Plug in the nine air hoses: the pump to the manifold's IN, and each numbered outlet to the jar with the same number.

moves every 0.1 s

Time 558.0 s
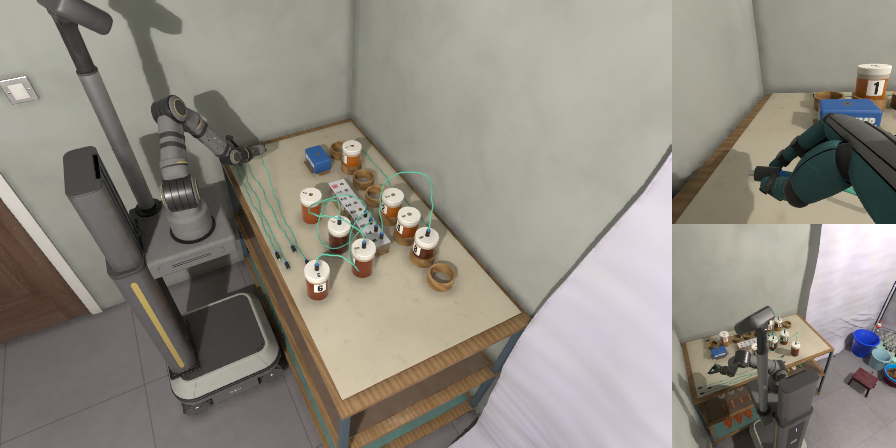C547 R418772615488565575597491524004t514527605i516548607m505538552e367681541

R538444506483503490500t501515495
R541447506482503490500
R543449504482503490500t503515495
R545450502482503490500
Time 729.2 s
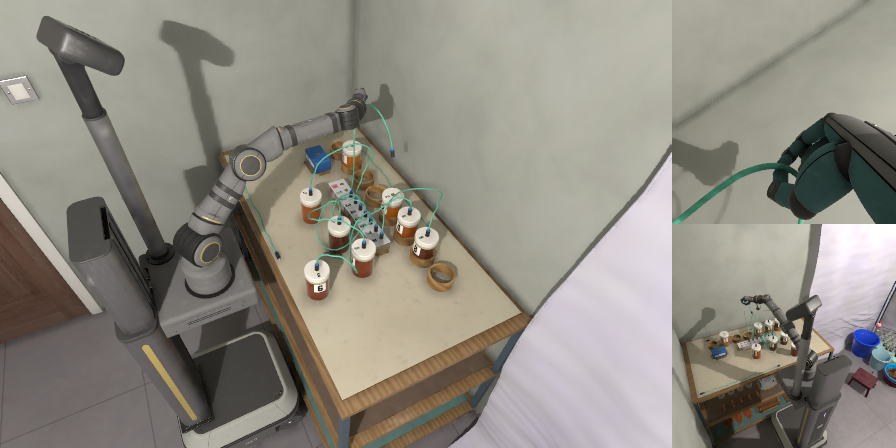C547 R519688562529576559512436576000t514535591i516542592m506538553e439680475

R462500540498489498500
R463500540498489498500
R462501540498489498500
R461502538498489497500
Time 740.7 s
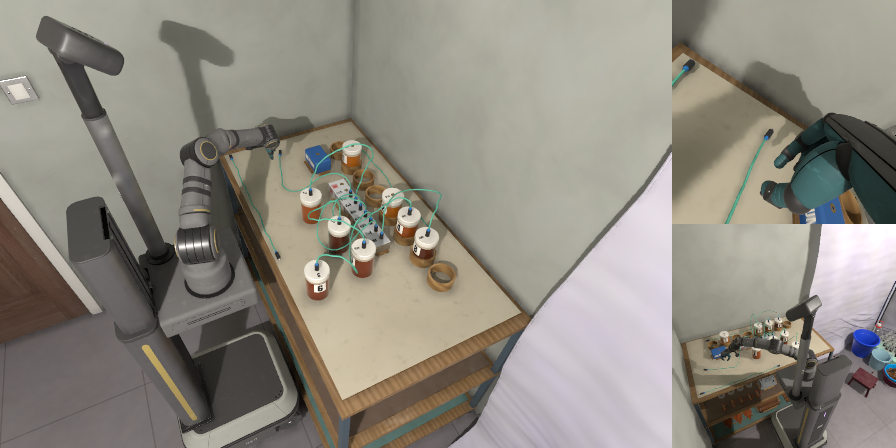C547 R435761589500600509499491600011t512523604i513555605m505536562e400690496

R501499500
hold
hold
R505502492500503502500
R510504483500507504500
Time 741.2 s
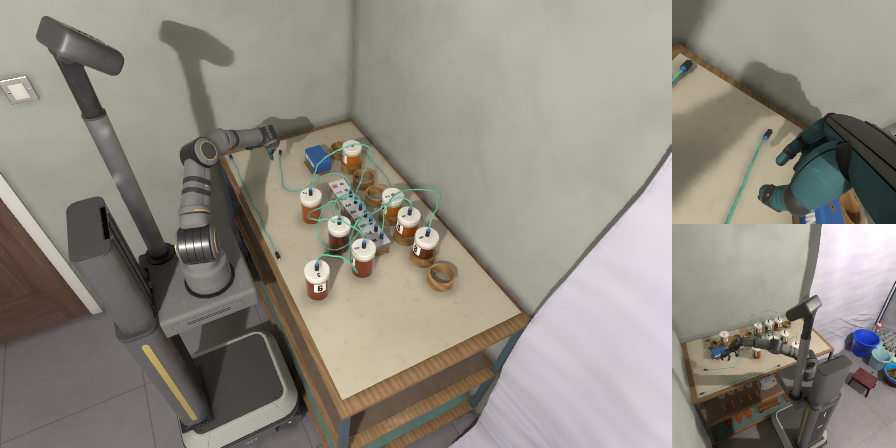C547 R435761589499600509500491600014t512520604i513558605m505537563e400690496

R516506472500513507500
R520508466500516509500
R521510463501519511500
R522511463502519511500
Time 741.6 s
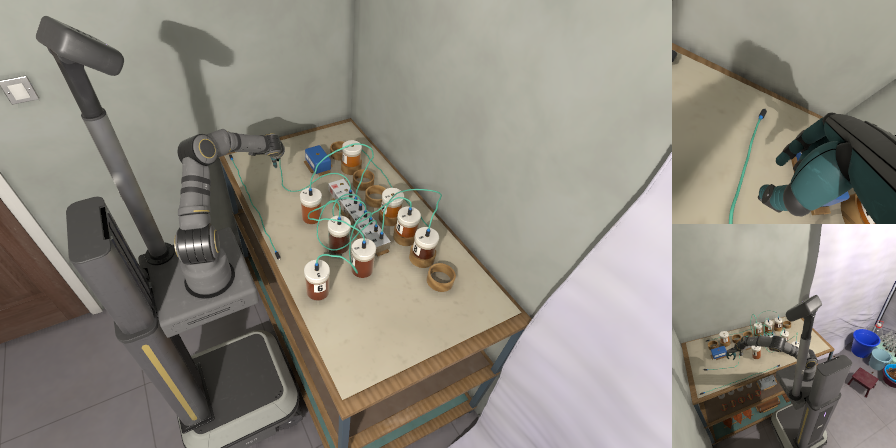C547 R441764579491599511518491598014t512520604i513558605m505537563e401684493

R520511463502520511500
R520510464503519511500
R519510466503519510500
R518509469504517509500e504493494
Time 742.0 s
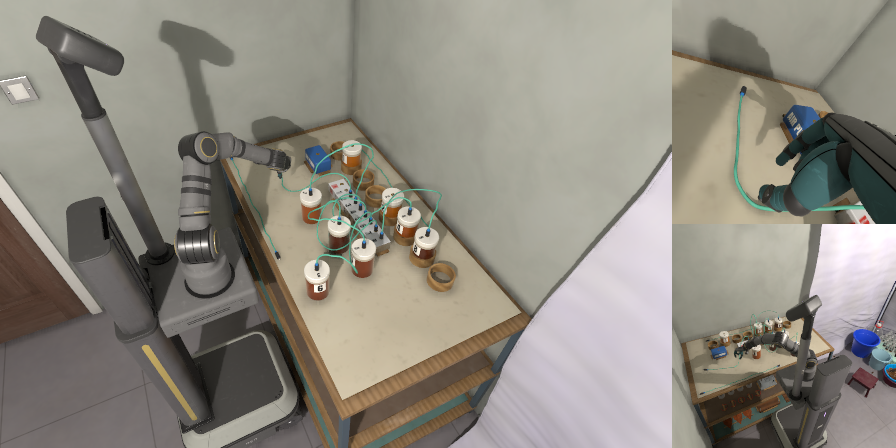C547 R448767567481597518542491590014t512520604i513558605m505537563e404679489

R515509474503515508500
R512507479503512506500
R508504487502508504500
hold
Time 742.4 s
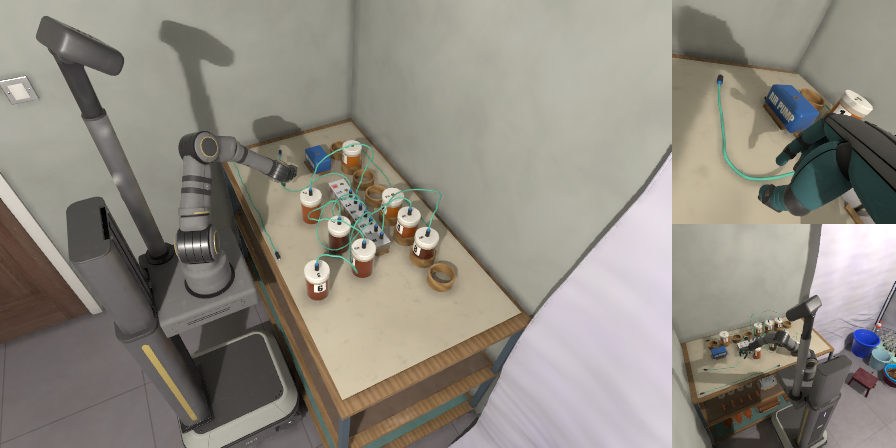C547 R452770559477594525556492582014t512520604i513558605m505537563e404677487

hold
hold
hold
B500507500
B500519500
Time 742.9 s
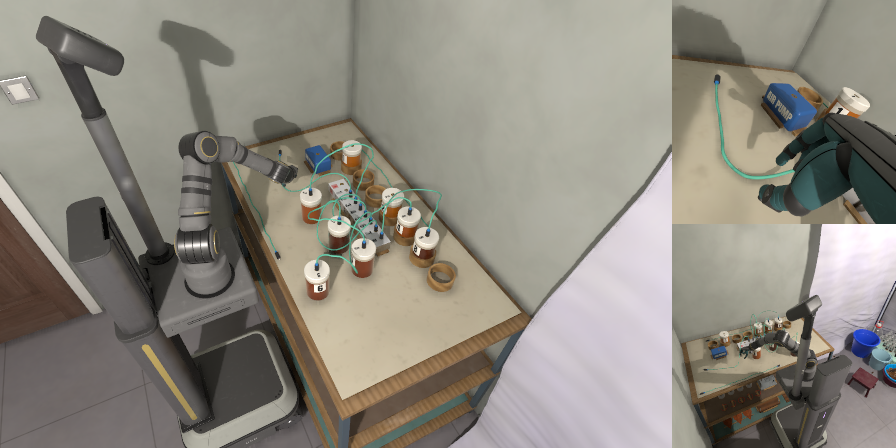C547 R452770560477594525557492582014t512520604i513558605m505537563e404677488

B500535500
B500548500
B500558500
B500564500
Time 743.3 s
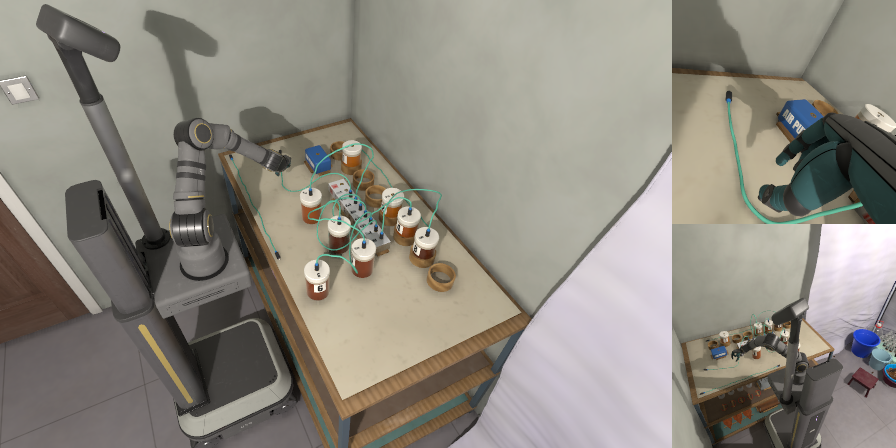C547 R443770578477594525557492582014t512520604i513558605m505537563e397677503

B501567500
B501567500
B500563500
B500556500
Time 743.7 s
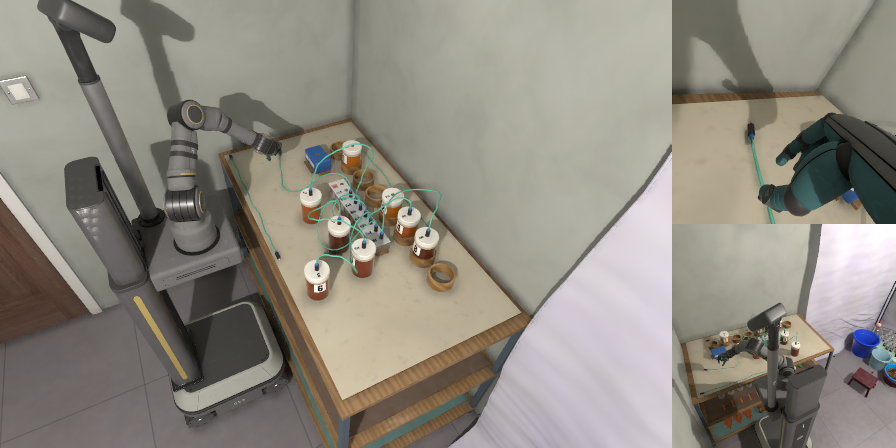C547 R432770601477594525557492582014t512520604i513558605m505537563e386677527

B500545499
B500532499
B500516500
hold
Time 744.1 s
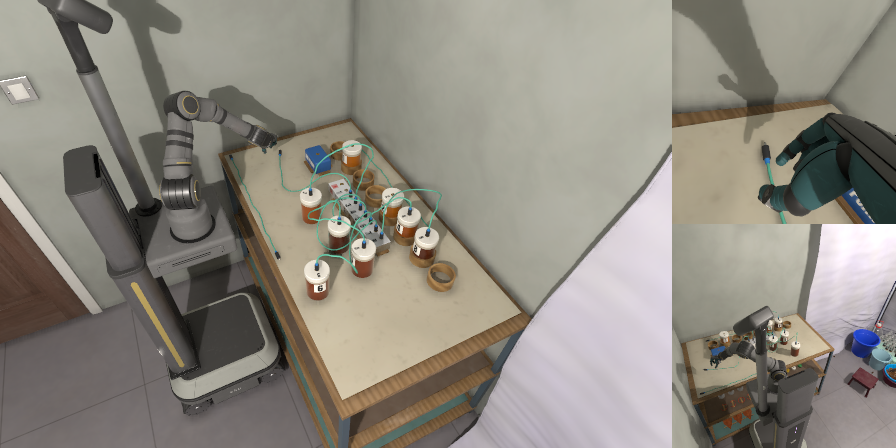C547 R427770611477594525557492582014t512520604i513558605m505537563e380677539

hold
hold
hold
hold
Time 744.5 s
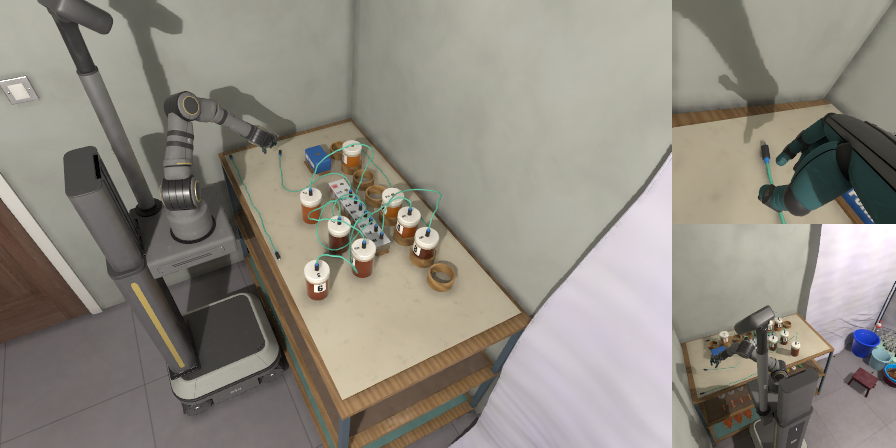C547 R428770611477594525557492582014t512520604i513558605m505537563e380677539

hold
R500501503502504502500
R500502508503508504500
R500503513505513506500
R502503515506516508500
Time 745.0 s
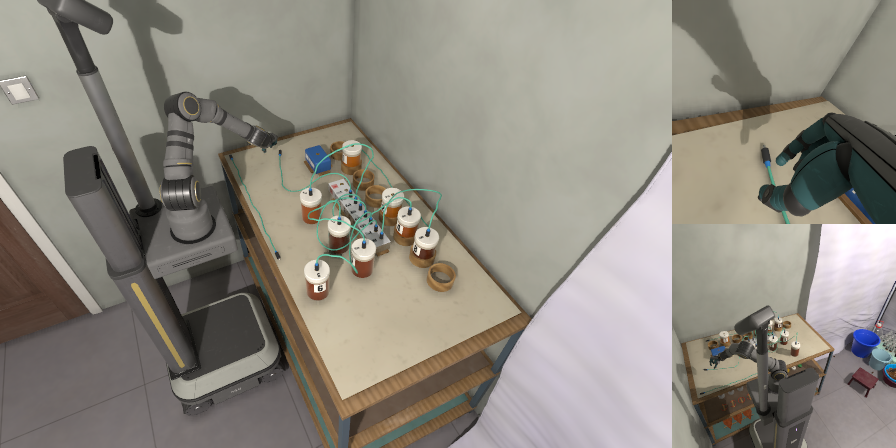C547 R428770614476592529563492577014t512520604i513558605m505537563e380678540

R503504516508519508500
R504504517509520508500
R505504517509520507500
R506503516509520507500
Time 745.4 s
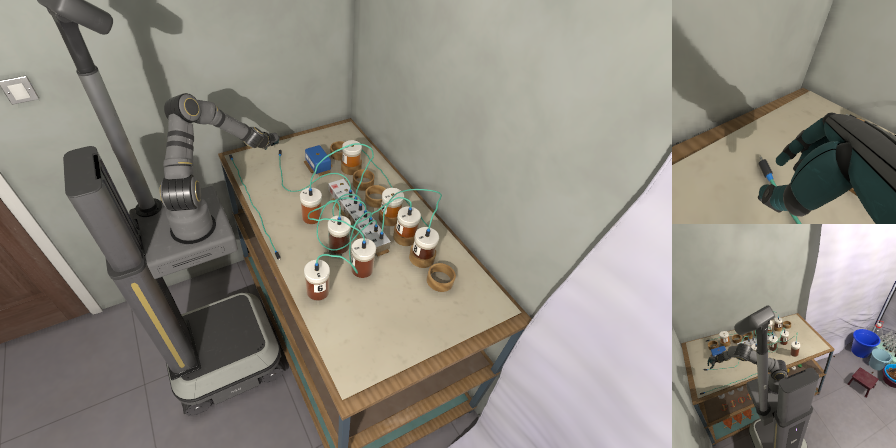C547 R429772620475586544580493560014t512520604i513558605m505537563e378682543

R507503515509520506500e483519512
R508504514510520505500
R509504514510520504500
R509504513511520504500
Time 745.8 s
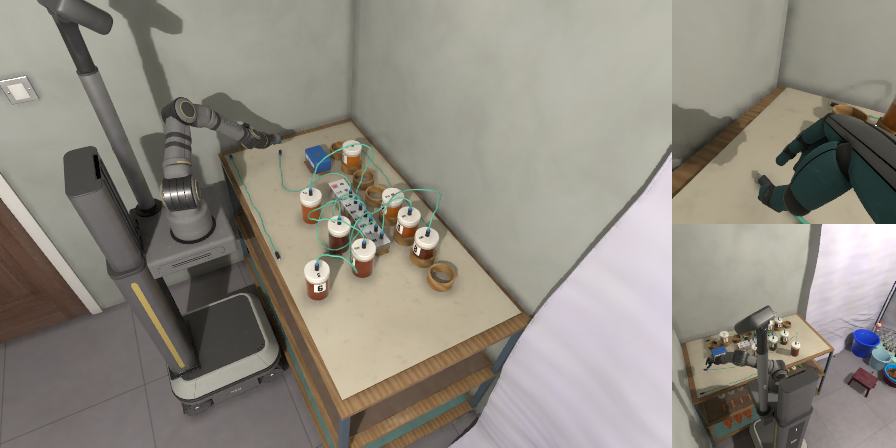C547 R431773626482579558592493538014t512520604i513558605m505537563e372688547

R510504511511519504500
R510505509511519503500
R509504507510517502500
R507503506509515501500
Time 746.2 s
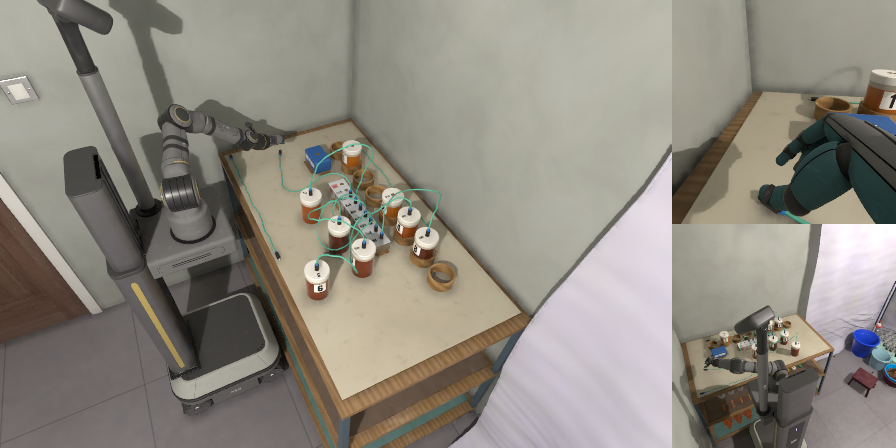C547 R435775630493571570599494516014t512520604i513558605m505537563e365698550

R506502504507512501500
R504501503505508500500
hold
R501500500501502500500
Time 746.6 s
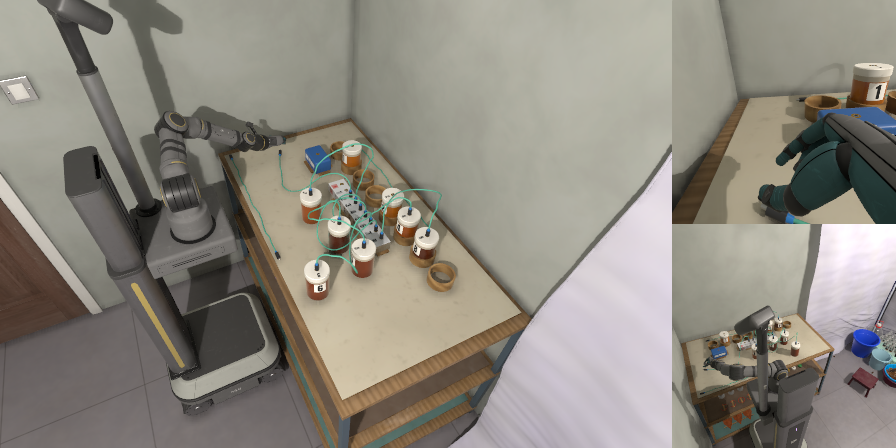C547 R436775631501566575600494504014t512520604i513558605m505537563e361704551

hold
hold
hold
R502512499500499499500
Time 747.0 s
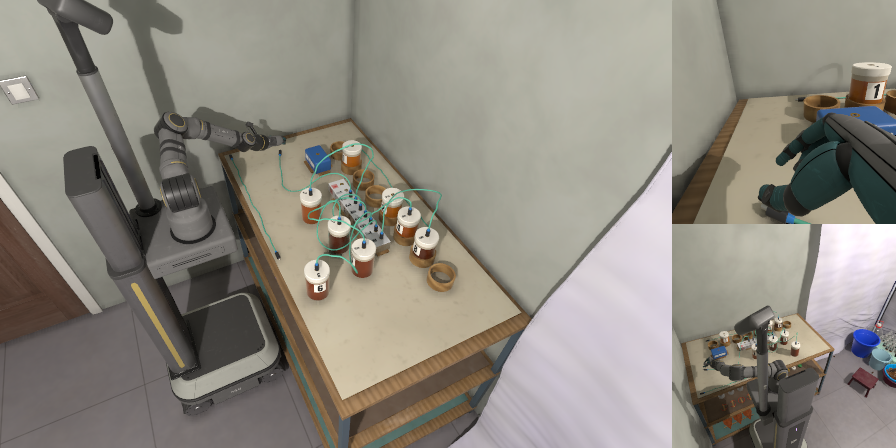C547 R436775631501566575600494503014t512520604i513558605m505537563e360704551

R502524498500497499500
R502535497500496499500
R501536497500496500500
R501531498e501527504
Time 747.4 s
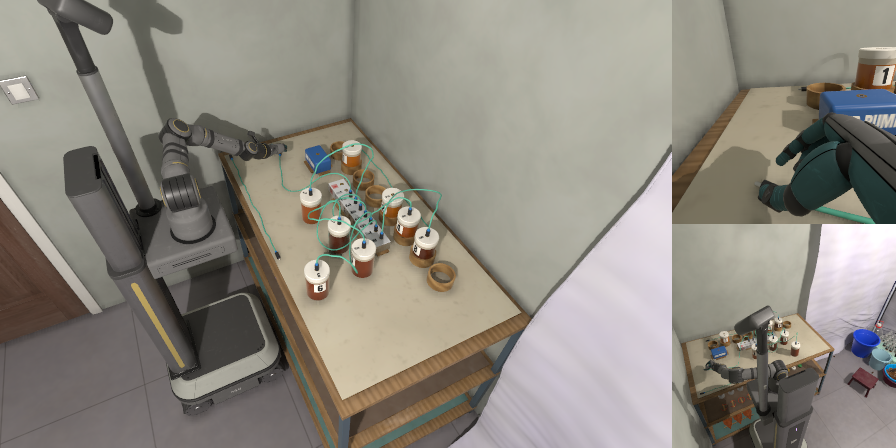C547 R437786631499566575599493508014t512520604i513558605m505537563e361712553

R501524498
R500515499
R500510499
R500506500
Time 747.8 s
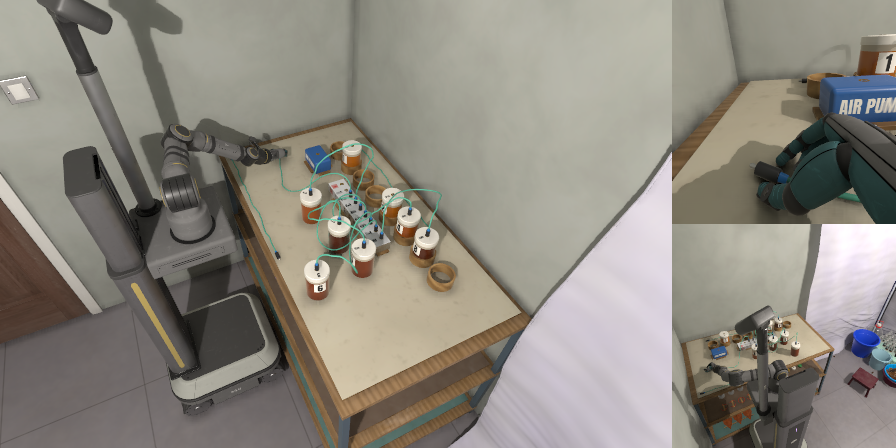C547 R437791630498565576599494508014t515521604i513558605m505537563e361718554

hold
R501504501500500500500t497503501i500495500
R501504502
hold
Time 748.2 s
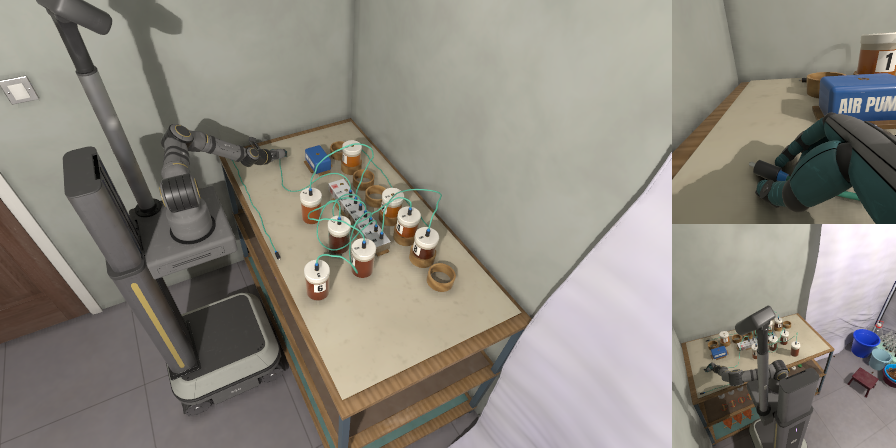C547 R437791630498565576599494508011t516522605i513555606m505537563e362718554

Rt497504500i500494500
Rt497505500
Rt497506500i501494500
Rt497507499i501493499
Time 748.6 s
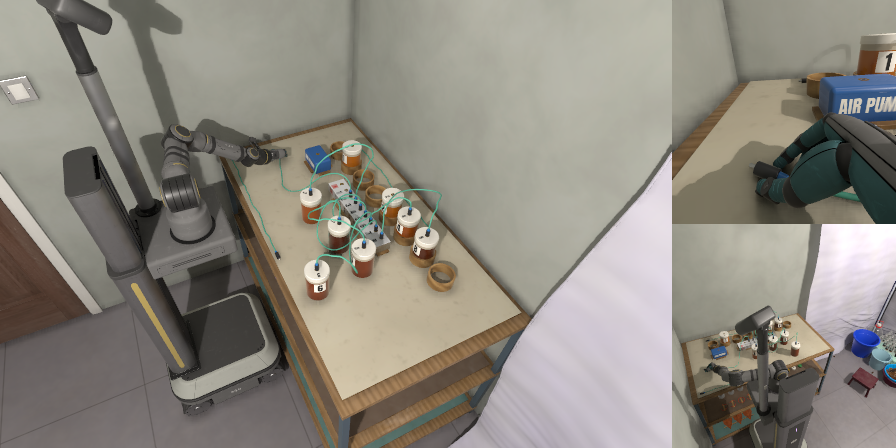C547 R437791630498565576599494508008t516524606i513552606m505537563e361718554

Rt497508499i501492499
Rt496508499i500492499
Rt496504499i500497499
Rt497512496i501489496m500500499
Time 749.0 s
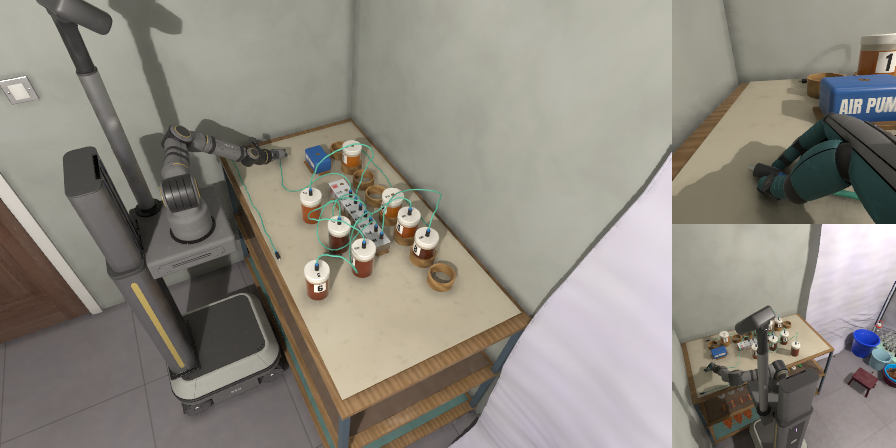C547 R437791631498565576599493508004t516526606i513549606m505537563e361718554

Rt499521492i504480491m500500497
Rt500527488i505473486
Rm500500497
Rm500500497
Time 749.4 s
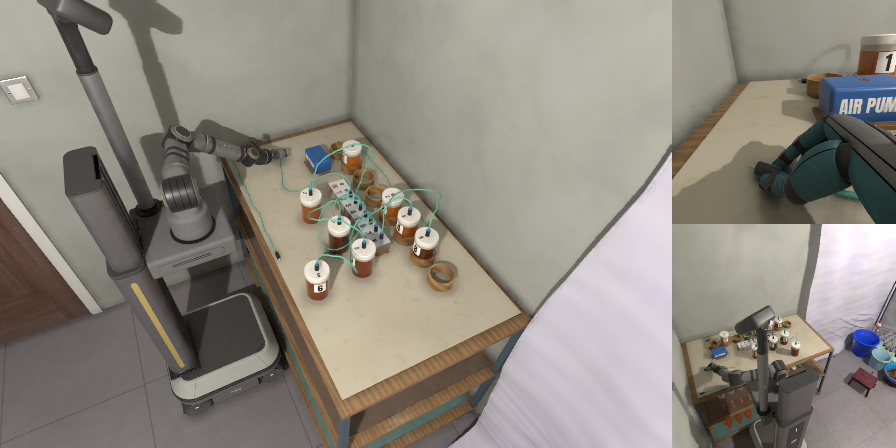C547 R437792631499565576599493508001t516529605i514549606m506537559e361719554

Rt500525489
Rm500500497
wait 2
Rm500500498
R499504501
hold
Rm500501498
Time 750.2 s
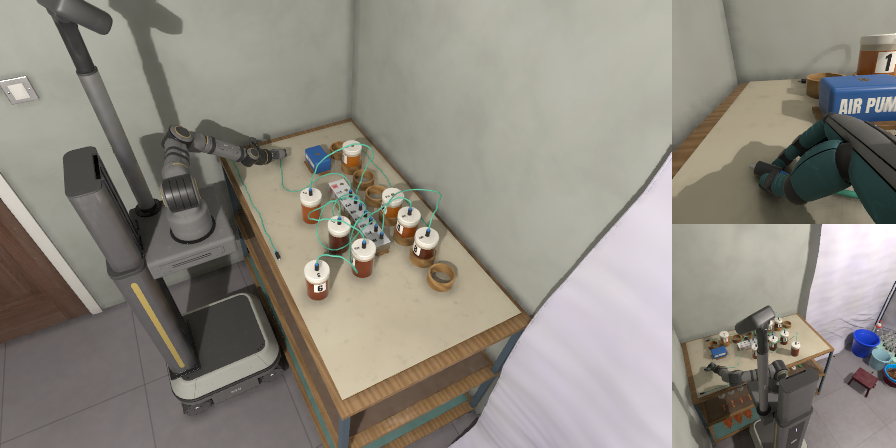C547 R437792630499565576599493508002t516529605i514549606m506537554e361719554

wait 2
R499499501t500524490i504475488
R499492501499499500500t500523490
R499479501498500498500t500522491i504476489
R500464499496500496500t499519493i503479491m500500499
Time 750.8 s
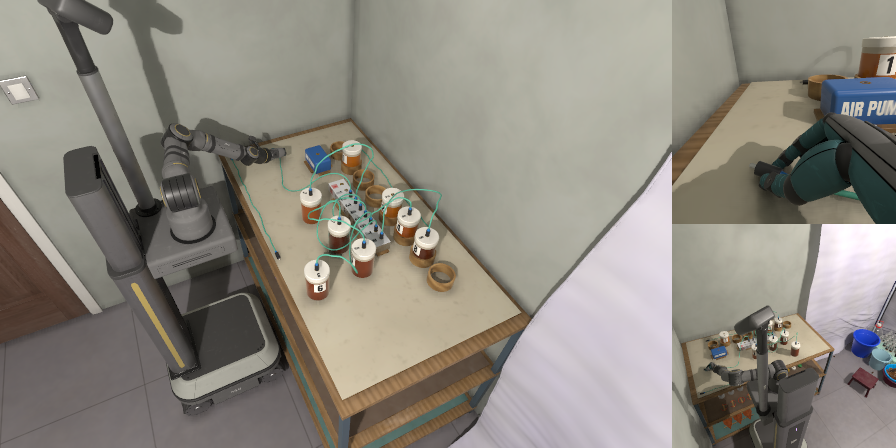C547 R437789631499566575599493508002t516529605i513549606m506538553e361716554

R503450495492500492500t498511496i502487495
R506441492488500489500t498509497i501488496
R512439485485501486500
R517440478485501486500t500512496i502486495
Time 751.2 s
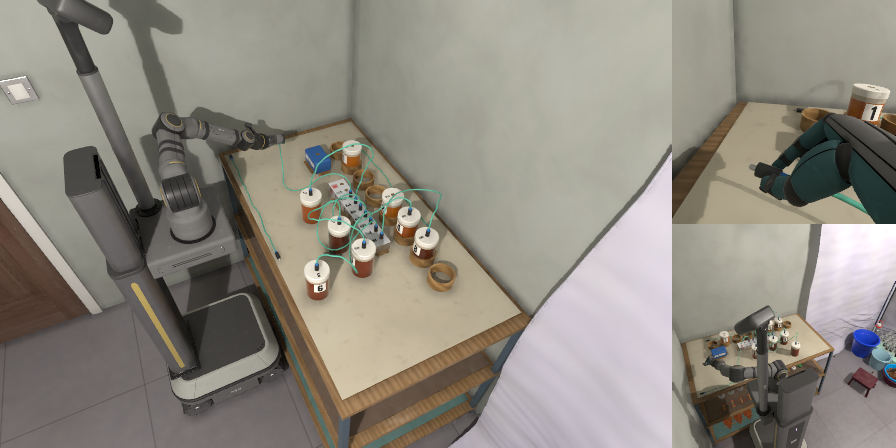C547 R438771628507574567598482510003t515528605i513549606m506538552e358702550

R523445471486501487500t501515495i503484494
R527449467487501488500t501517495i503482493
R531454464487502489500t502519493i504480491
R533458462487502491500t502521492i504479490
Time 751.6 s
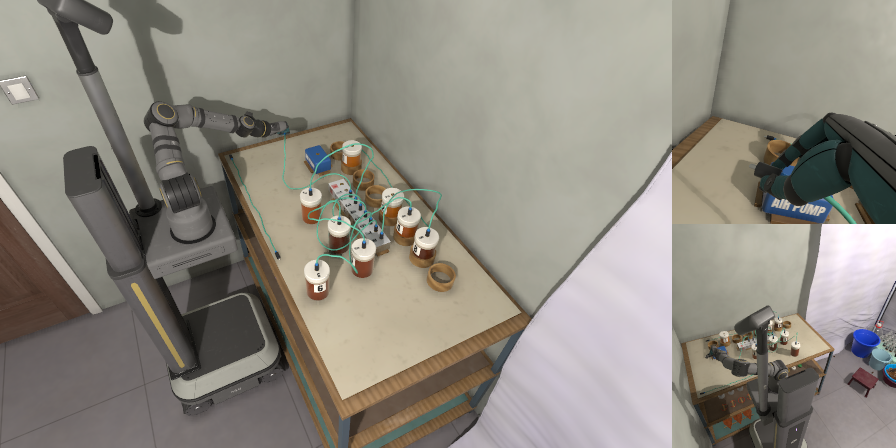C547 R447753617520582554594469512003t515528605i513548606m506538552e358690544

R535461460487501492500t501519493i504481492
R537464458487501493500t499513496i502487495
R538467457487501494500t499511497i502490497
R539469457487501495500t499512496i502488496
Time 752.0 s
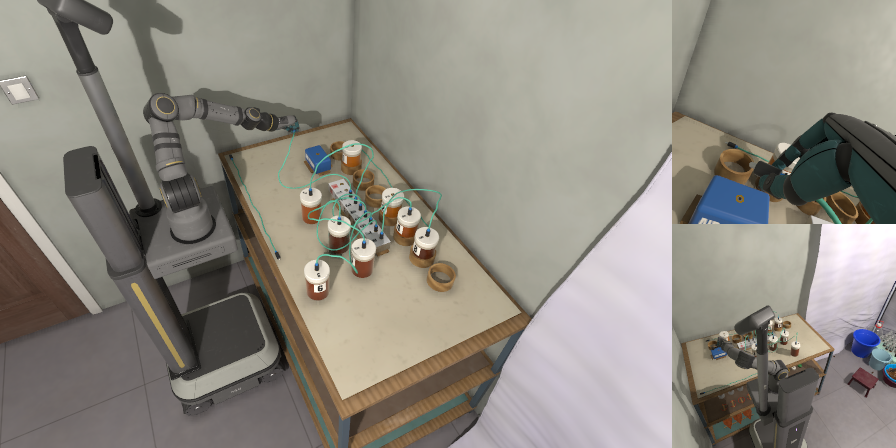C547 R460741603528587540591463516003t516527605i513548606m506538552e364678538

R541472456486500495500t499511497i502489496
R543475456485500496500
R544479455484499497500
R546482456483499498500t499512496i502488496
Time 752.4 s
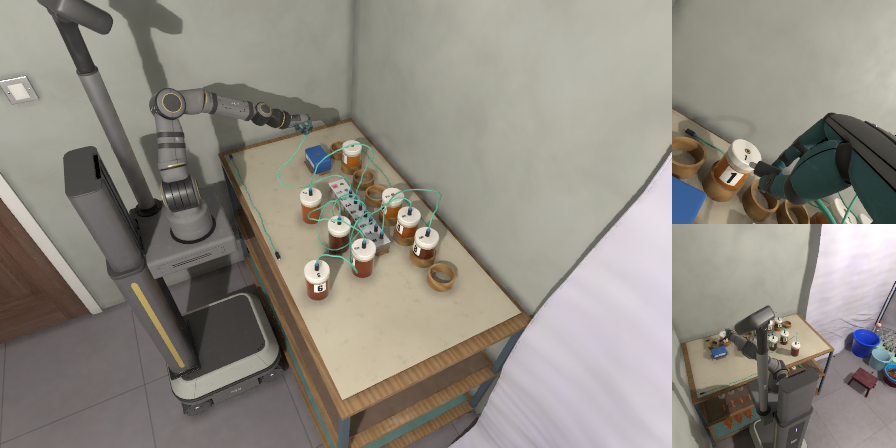C547 R474732587533591524589462523003t516527605i513548606m506538552e374669530

R547487457481498498500t499511496i502489496e544483473
R549491459480497498500e546489476
R551495463479496499500t499511497
R553499467479495499500
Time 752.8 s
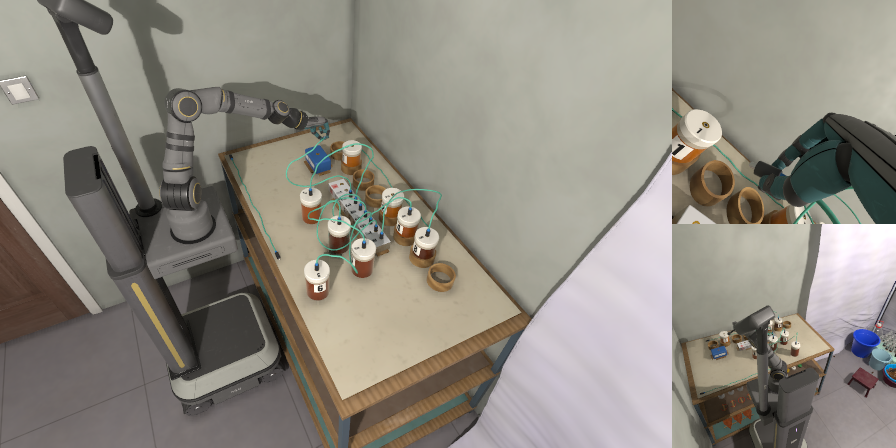C547 R491729573535594504587466535003t516527605i514548606m506538552e390665522

R554502471478495500500t500512497i502488496
R555505474478494500500t500515495i502486495
R555506476479493500500t500517494i503484494
R554508478479492499500t500518493i503482492
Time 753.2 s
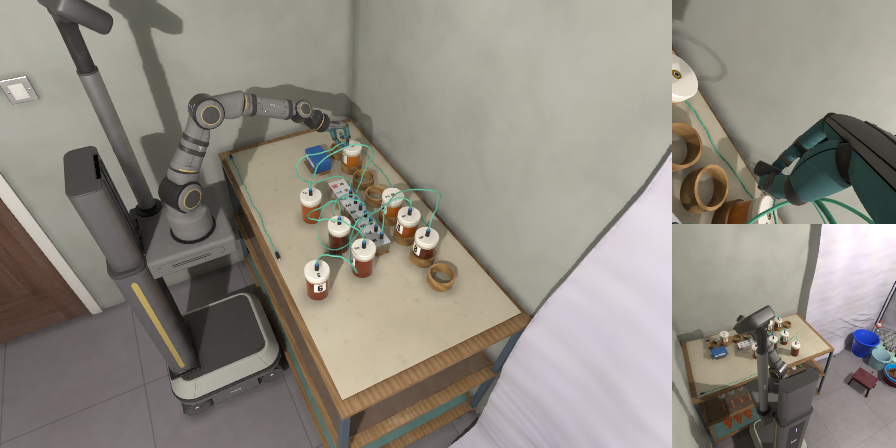C547 R509730563535592481585478548003t516528605i514548606m506538552e406670520

R551508478480491498500t500520493i503480491
R548509479479491498500t500521492i501477489
R545509479480491498500t501521492
R542511478480490497500
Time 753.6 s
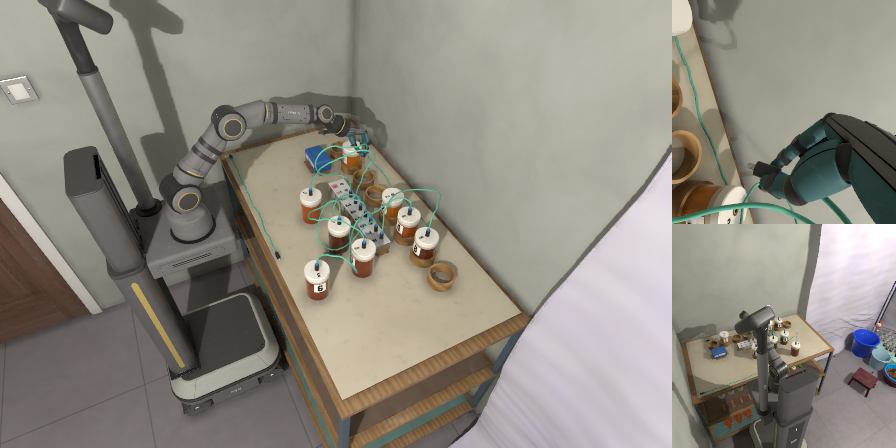C547 R527732555539584463579490561003t516528605i515548606m506538552e420680520

R540514475481490496500i503478490
R538517471482490496500
R538524468487493497500
R536529466493496498500
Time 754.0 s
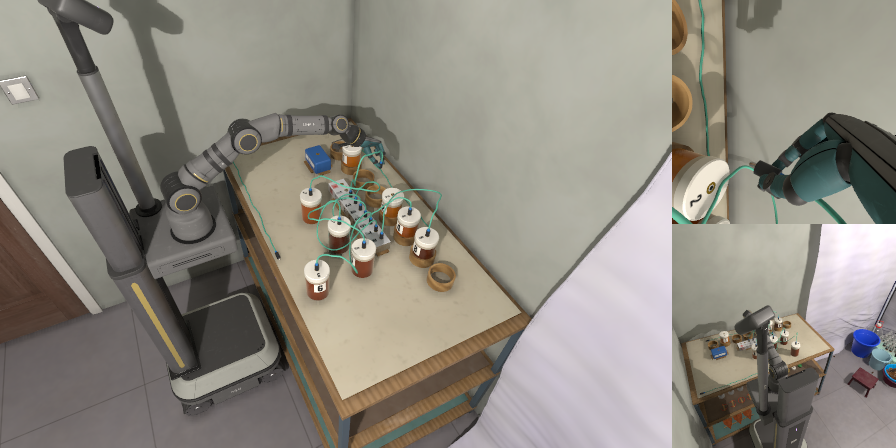C547 R541738546547573451571501570003t517528605i513548606m506538552e430691518

R531532468
R525529473t500516495i503485494
R517522480t500518494i503483493
R511515486t499512497i502489496
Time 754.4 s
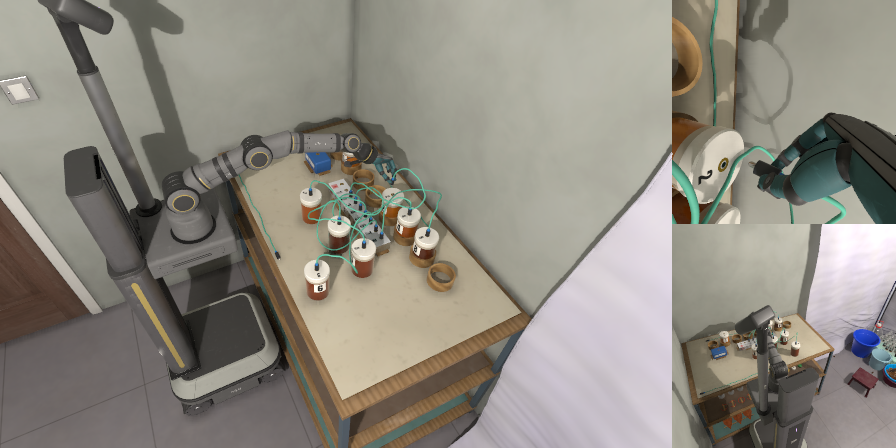C547 R550748536548572450570503571003t517527605i515548606m506538552e437702513

R506508492t499511497
hold
Ri501489496
hold
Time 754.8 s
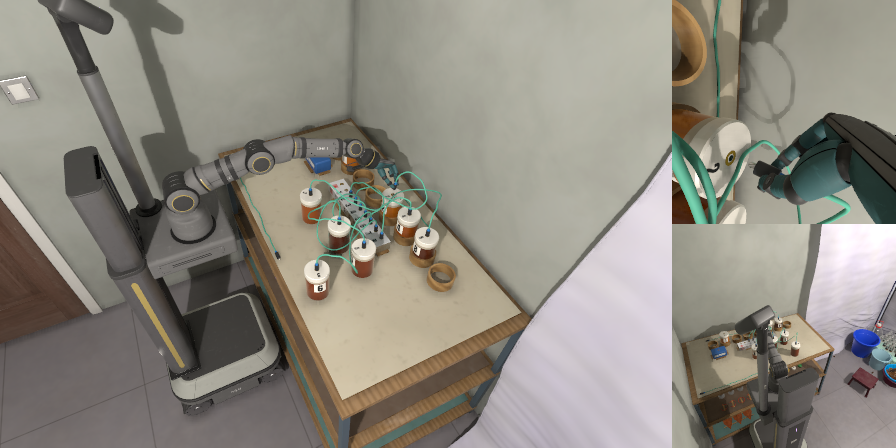C547 R552750534548572450570502571003t516527605i514548606m506538552e438704512

hold
hold
hold
R500499501
